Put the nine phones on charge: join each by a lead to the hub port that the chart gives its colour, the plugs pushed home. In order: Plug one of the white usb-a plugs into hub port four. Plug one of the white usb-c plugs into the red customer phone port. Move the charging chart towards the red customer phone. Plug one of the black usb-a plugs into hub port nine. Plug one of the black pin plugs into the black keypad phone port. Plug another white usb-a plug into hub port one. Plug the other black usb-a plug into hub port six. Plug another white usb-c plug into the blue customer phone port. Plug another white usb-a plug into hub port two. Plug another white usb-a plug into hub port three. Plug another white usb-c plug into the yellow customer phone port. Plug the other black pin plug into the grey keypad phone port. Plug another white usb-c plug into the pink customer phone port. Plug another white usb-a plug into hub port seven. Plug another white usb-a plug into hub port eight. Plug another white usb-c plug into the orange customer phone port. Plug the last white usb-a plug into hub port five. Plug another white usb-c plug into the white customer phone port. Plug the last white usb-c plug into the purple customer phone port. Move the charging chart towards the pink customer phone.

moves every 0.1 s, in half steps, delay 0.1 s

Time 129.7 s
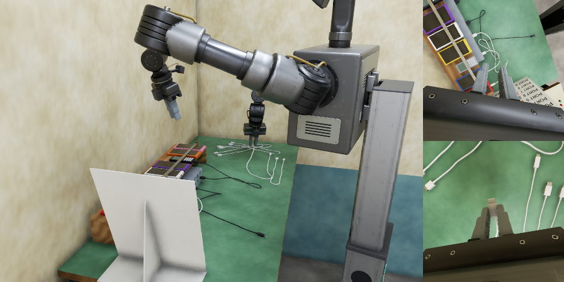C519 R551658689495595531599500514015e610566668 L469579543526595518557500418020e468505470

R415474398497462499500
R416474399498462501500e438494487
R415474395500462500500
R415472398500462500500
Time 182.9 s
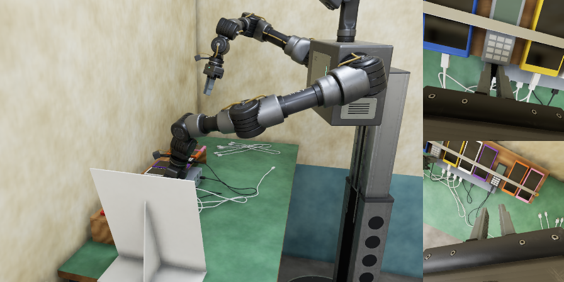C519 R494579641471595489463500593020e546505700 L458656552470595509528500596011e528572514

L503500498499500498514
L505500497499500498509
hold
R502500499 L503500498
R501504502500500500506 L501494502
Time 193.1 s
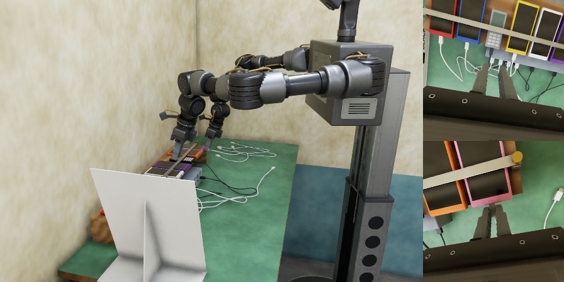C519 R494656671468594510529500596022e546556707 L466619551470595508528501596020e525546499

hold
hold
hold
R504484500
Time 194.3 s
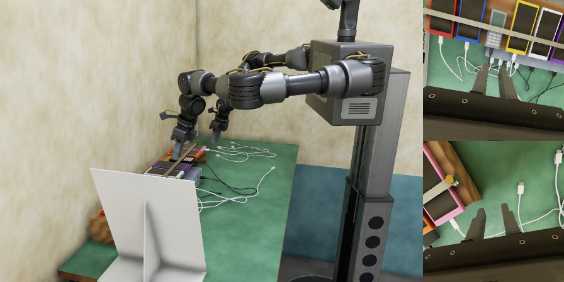C519 R505656698475595519562500578030e558554720 L467619551470595508528501596020e525546499

R528568586500534500500e522534510
R520572558500524500500e517548501
R512570528500512500500e506550491
R501552506e497536488
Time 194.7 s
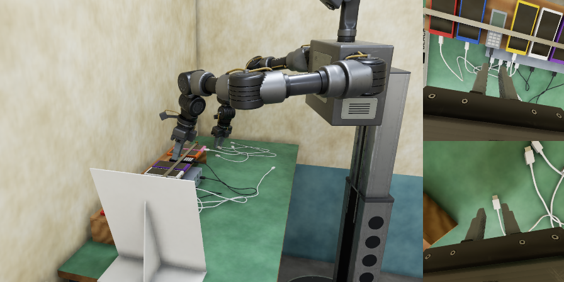C519 R509670711480595523576500566030e562562721 L467619551470595508528501596020e525546499

Re497518492
R499504498
hold
hold
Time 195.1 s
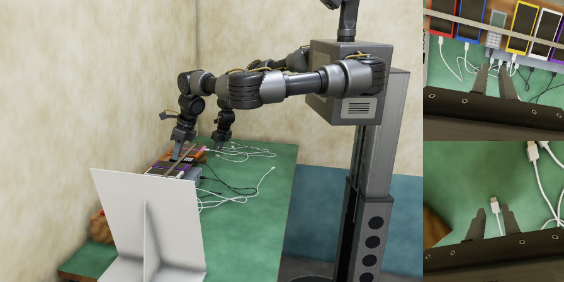C519 R509673711480595523576500566030e562565720 L467619551470595508528500596020e525546499

hold
hold
R500514500
R502528499
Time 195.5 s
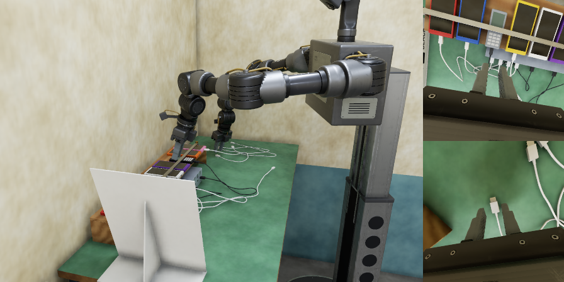C519 R509674711480595523575500566030e562565720 L467619551470595508528501596020e525546499

R503538501
R501534502500498500500
R501520502
hold
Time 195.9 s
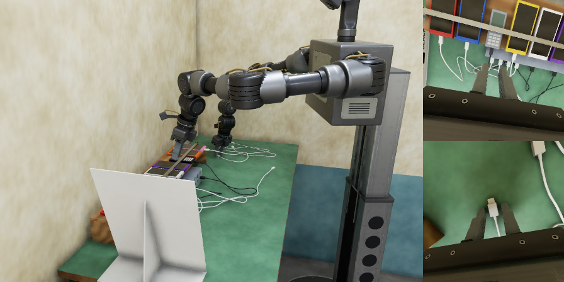C519 R509681712480595523575500566030e561569718 L467619551470595508528501596020e525546499

R502500499
R502500499500500500470
hold
hold
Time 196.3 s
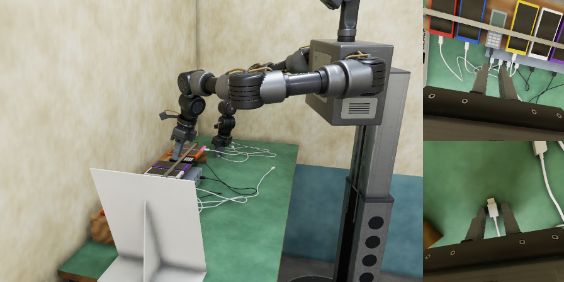C519 R509681712480595523575500566017e561569718 L467619551470595508528500596020e525546499

hold
R500494500
R500468500
R500440500
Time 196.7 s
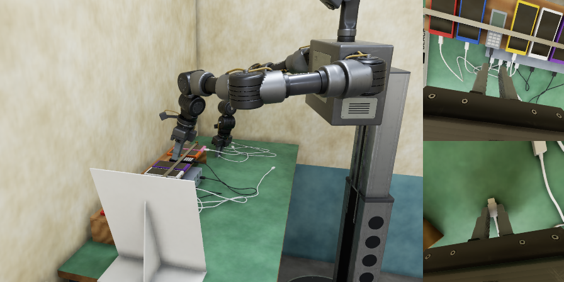C519 R509678712480595523575500566015e561568719 L466619551470595508528501596020e525546499

R500426500
R502434499
R500458500502500499500
hold
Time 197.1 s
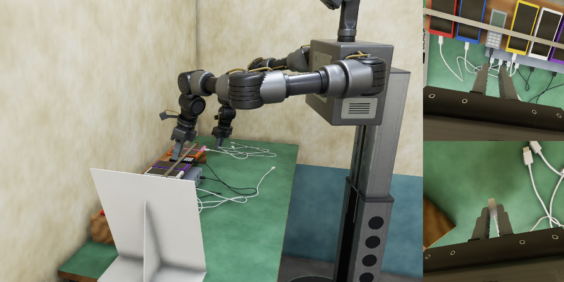C519 R509666712479595523575500566015e564561723 L467619551470595508528501596020e525546499

hold
hold
hold
R493488474500494500500
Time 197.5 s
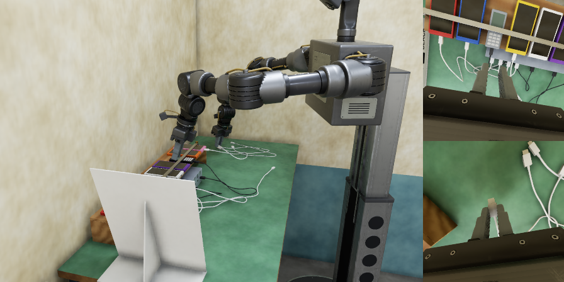C519 R509666712480595523575500566015e564561723 L466619551470595508528501596020e525546499

R481474443500486500500
R469460413500478500500
R462454394500472500500e450482465
R460450386501470502500
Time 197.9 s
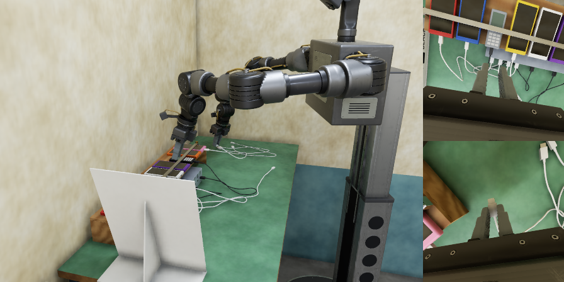C519 R504659696476595520565500576015e557559718 L467619551470595508528501596020e525546499

R459450384501470502500
R462454382500470500500
R465458383500472500500e440486438
R469468378500476500500e437484429
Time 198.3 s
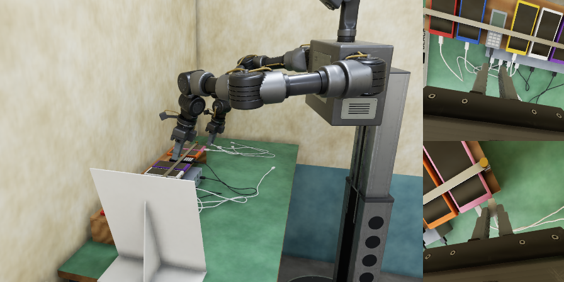C519 R496649672472595515547500588015e546556707 L467619551470595508528501596020e525546499

R471478374500478500500
R476494371500482500500
R481504371500486500500e456538410
R488516371500490500500e468564407
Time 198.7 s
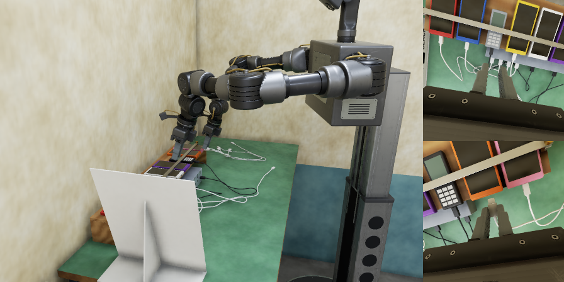C519 R491647646470595511535500594015e534558689 L466619551470595508528500596020e525546499

R492524373498492501500e475570400
R493528375e477556392
R493530375500496500500e480540388
R494540384501494502500e486534391
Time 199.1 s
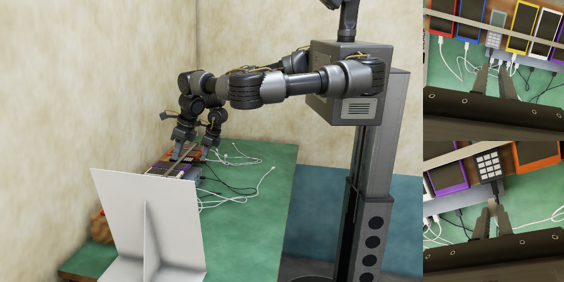C519 R490653620470595510531500595015e530570668 L467619551470595508528501596020e525546499

R495554402
R496570437
R498578471498498501500
R499576494e521550485
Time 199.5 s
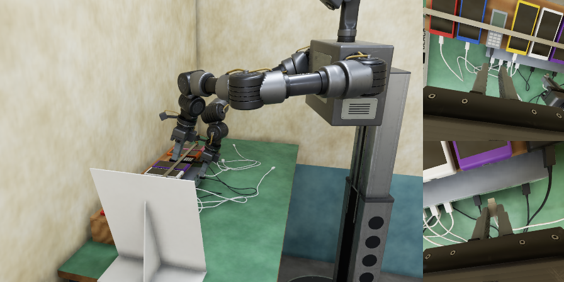C519 R489666605469595510529500596015e531578652 L467619551470595508528500596020e525546499

R497562502e524552497
R498536504e517536501
R499514503
hold
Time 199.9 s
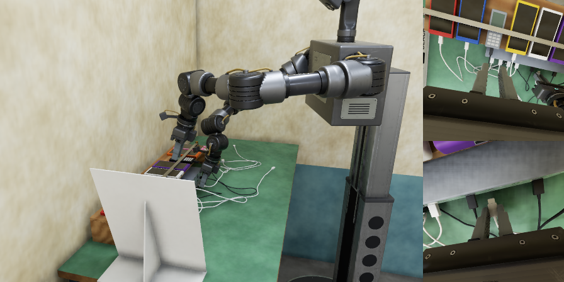C519 R489674605469595509529501596015e534585652 L467619551470595508528501596020e525546499

hold
hold
hold
hold
R499500506
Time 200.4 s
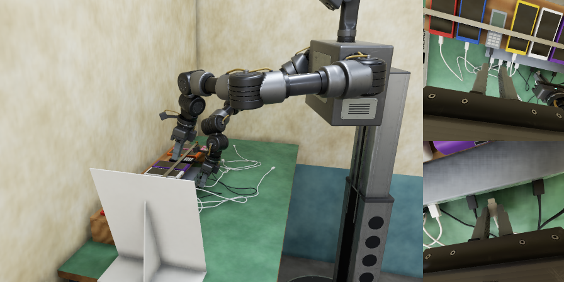C519 R489674605469595509528501596015e534585652 L467619551470595508528501596020e525546499

R495500510500498500500
R490498511
R488498507
R486500504
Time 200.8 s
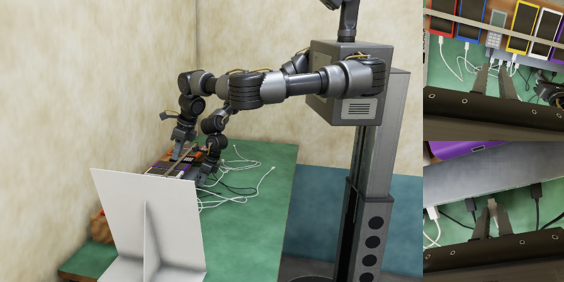C519 R488674607469595508528501596015e534585653 L467619551470595508528500596020e525546499

R485500502
R485500502
R483500506
R481500507
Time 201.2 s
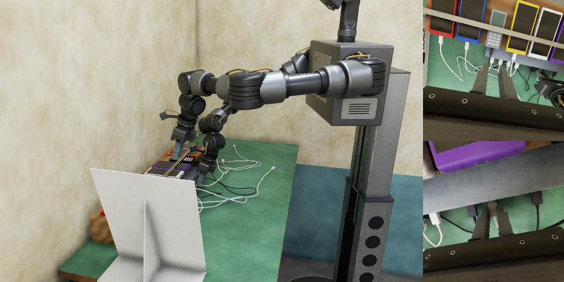C519 R485674607469595508527500596015e534584652 L467619551470595508528500596020e525546499

R478500509
R479500508
R487500506
R495500503
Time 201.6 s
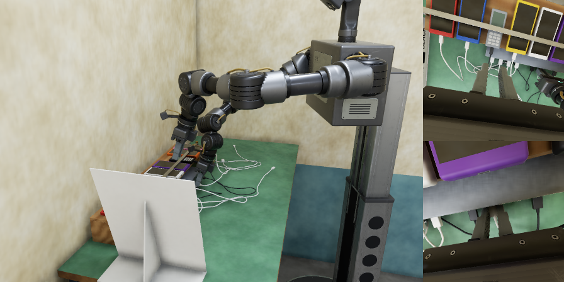C519 R484674608470595508527500596015e533584651 L467619551470595508528501596020e525546499

R503500501
R504500500
hold
hold
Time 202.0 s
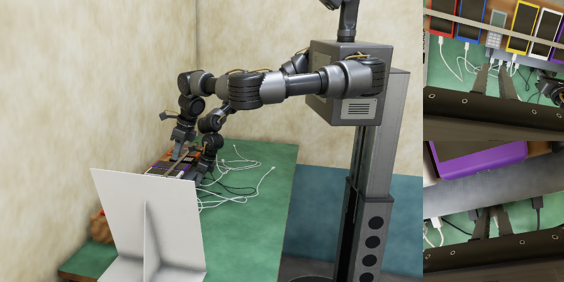C519 R484674608469595508528501596015e534584652 L466619551470595508528500596020e525546499

hold
hold
R504500500499500498514
R504500500499500498509
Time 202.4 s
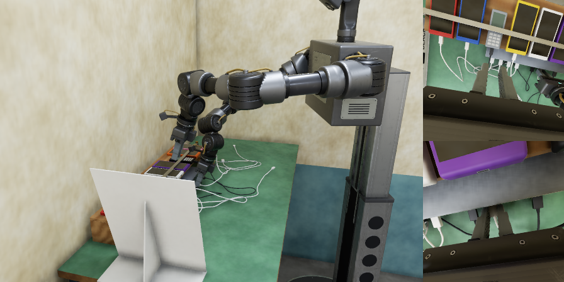C519 R484674608469595508528501596015e534584652 L466619551470595508528500596020e525546499

hold
hold
hold
hold
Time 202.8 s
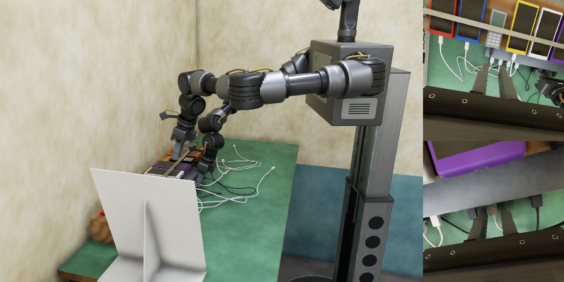C519 R485674608469595508528501596024e534584652 L467619551470595508528500596020e525546499

R500484500
R504454500
R509422499e484462519
R512404497e480452517
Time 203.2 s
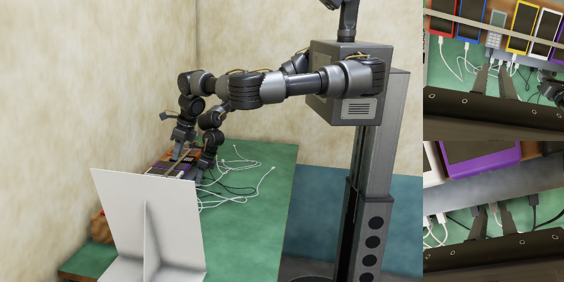C519 R486666608469595508527501596024e532581655 L466619551470595508528500596020e525546499

R515404505502482499506
R518422522502454499500
R520450539502430499500
R521476553499412498500
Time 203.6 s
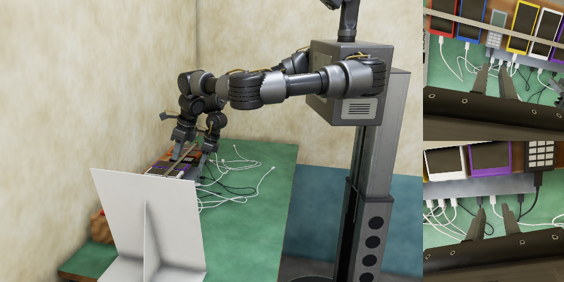C519 R489650611468595500500500600030e531572667 L467619551470595508528500596020e525546499

R523494556499402498500
R524500558500398500500e536478607
R525500555500400500500
R524498553499400498500
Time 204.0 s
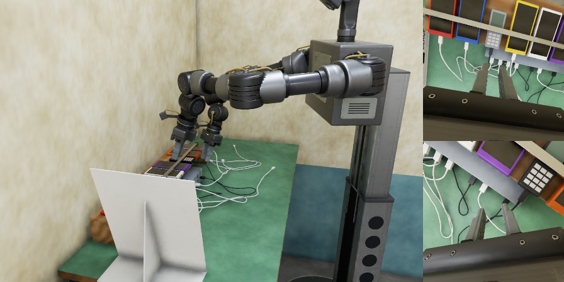C519 R493649623476595480436500577030e537568689 L467619551470595508528501596020e525546499

R527500554499400498500
R527500559500400500500
R528500560500400500500e507466526
R529500562500400500500e496462512
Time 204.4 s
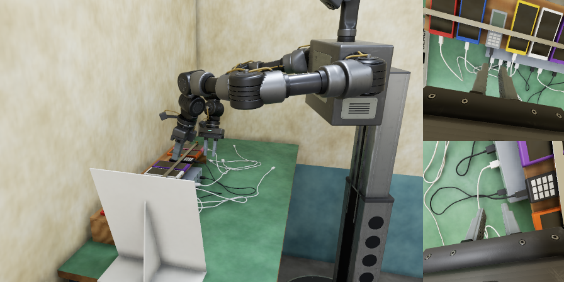C519 R499649634495595469401500516030e541562698 L467619551470595508528501596020e525546499

R526498561500400500500e491460501
R528498563500400500500
R528498563500402500500
R527500566500400500500
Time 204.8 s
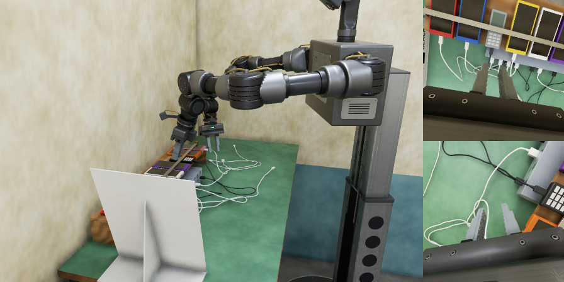C519 R504649647516595473414500448030e538555697 L467619551470595508528500596020e525546499

R524500565500400500500
R523500568502400499500
R523498568503400501500
R523498568501400502500e483464480
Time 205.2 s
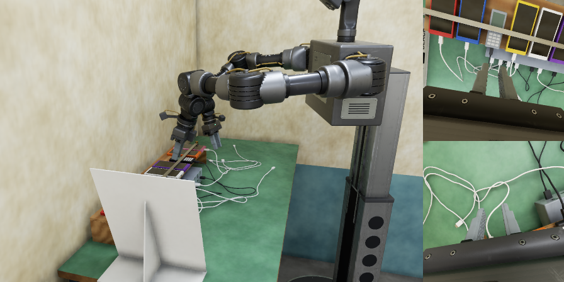C519 R509649661530595490468500405030e534549692 L466619551470595508528501596020e525546499

R522498569500400500500e488464484
R520500570500402500500e497480499
R517500569500402500500e504484510
R517500569500400500500e508484521
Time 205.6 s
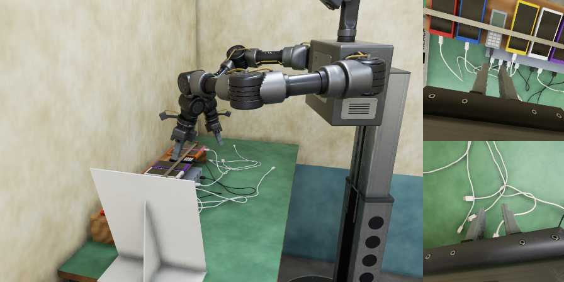C519 R513649676529595512537500407030e533544691 L467619551470595508528500596020e525546499

R516498568500400500500e517486532 Le500502500
R516498568500400500500e526490545
R514512560500402500500e532508551 Le500500500
R510536550500402500500e537538552
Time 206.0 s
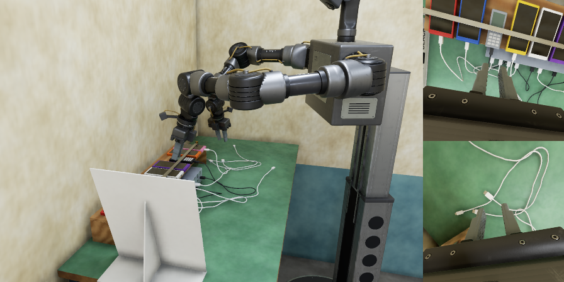C519 R515650689514595527589500454030e538542700 L467619551470595508528500596020e525547499

R505564535500416500500e535562542
R500590519500438500500e528584522
R499598506500464500500
R500586500500484500500
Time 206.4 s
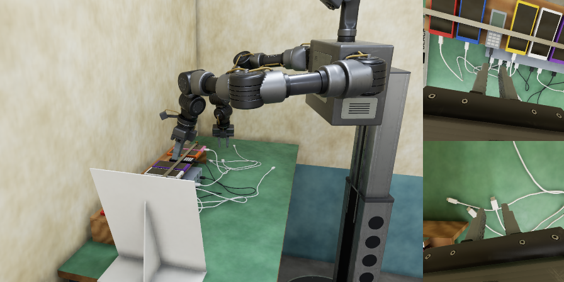C519 R516666694501595531600499499030e544557705 L467619551470595508528501596020e525546499

R498556497
R501526497
hold
hold
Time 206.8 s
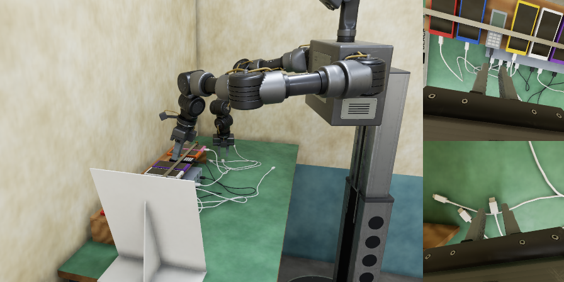C519 R516673694500595531600499501030e543562702 L466619551470595508528500596020e525546499

hold
R499516503500500500492
R499532506498502501500
R500538504
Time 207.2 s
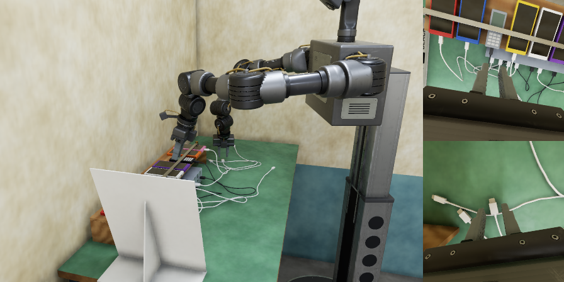C519 R516676694500595531600500500022e543564702 L467619551470595508528500596020e525546499

R499532503
R500520500
hold
hold
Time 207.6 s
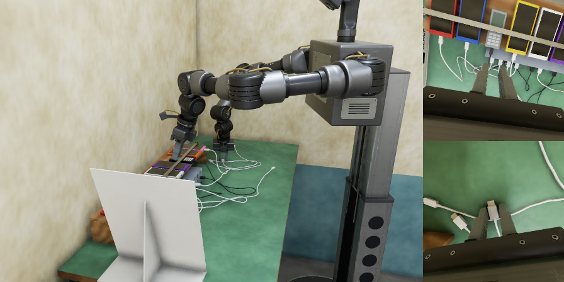C519 R516681695500595530600500500022e544567701 L467619551470595508528501596020e525546499

hold
hold
R500498500500500500478
hold
R500500500
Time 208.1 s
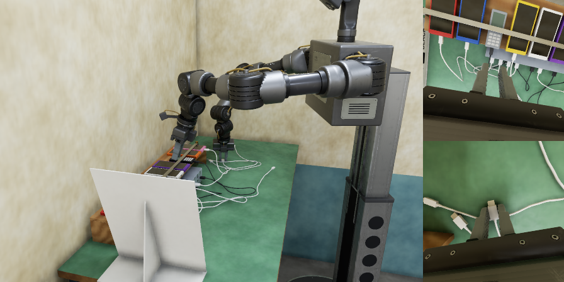C519 R516681695500595530600500500015e544567701 L467619551470595508528501596020e525546499

hold
R500494500
R500468500
R500440500
R503428501
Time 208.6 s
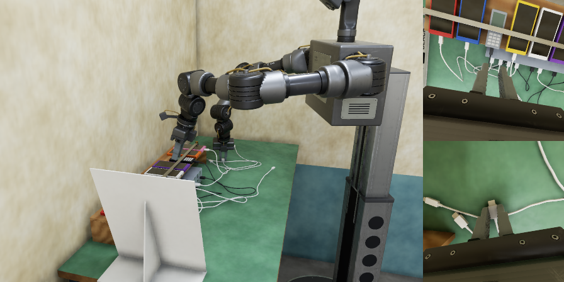C519 R515677695500595530600500500015e544563703 L466619551470595508528500596020e525546499

R503434501502500499500
R500458500
hold
hold
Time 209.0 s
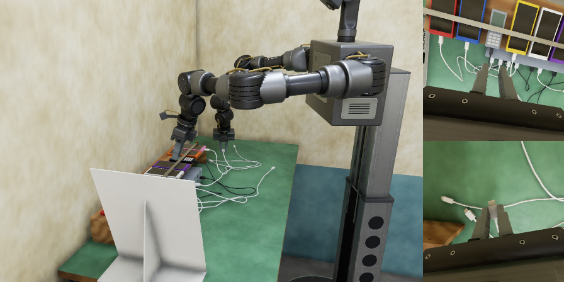C519 R516665695500595531600500500015e544557706 L467619551470595508528500596020e525546499

hold
hold
R531500500500510500500
R558502499500520500500
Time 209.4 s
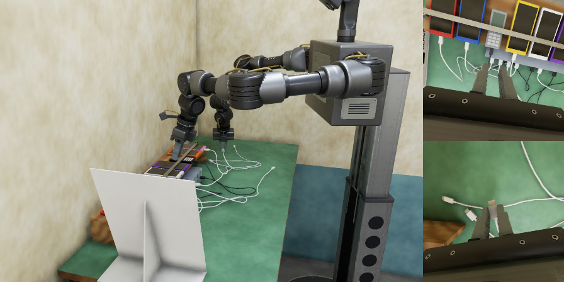C519 R516666695500595531600500499015e545557706 L466619551470595508528500596020e525546499

R575504500500526500500
R578506501500528500500
R583506500500530500500
R580504500500530500500
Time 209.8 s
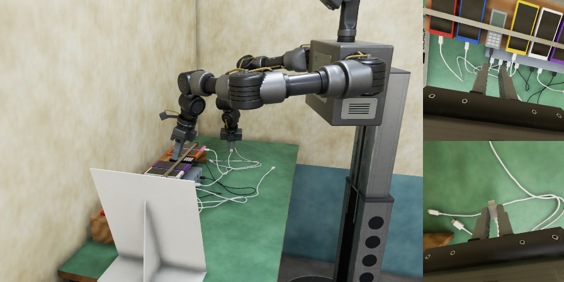C519 R531667695506595530598500481015e550559712 L467619551470595508528500596020e525546499

R582504499500530500500e526506524
R582504499499530498500e525504522
R576502497499528498500
R574502498500526500500
